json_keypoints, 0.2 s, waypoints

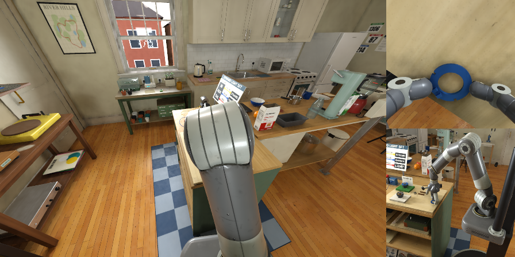R 459 -26 25, 0 0 -100, 72 -70 -1, 47, tips 0 -36 160, 30 125 157, 0 34 161, -30 124 157. Base. Camera 4 148 683, 80 -8 -59, -10 -99 0
{"arm": {"points": [459.4, -26.2, 144.5, 435.0, -2.5, 24.7, 483.0, -48.9, 24.4], "thumb": [0.0, -35.7, 159.8], "index": [30.3, 124.8, 156.7], "middle": [0.0, 34.4, 161.4], "ring": [-30.3, 124.2, 157.0]}, "base": [0.0, 0.0, 0.000]}

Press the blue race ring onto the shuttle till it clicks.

{"arm": {"points": [458.8, -26.8, 143.8, 434.7, -3.2, 24.0, 482.3, -49.4, 23.7], "thumb": [0.0, -37.7, 159.8], "index": [30.3, 124.5, 156.8], "middle": [0.0, 35.4, 161.4], "ring": [-30.3, 124.1, 157.0]}, "base": [0.2, 0.0, 0.001]}
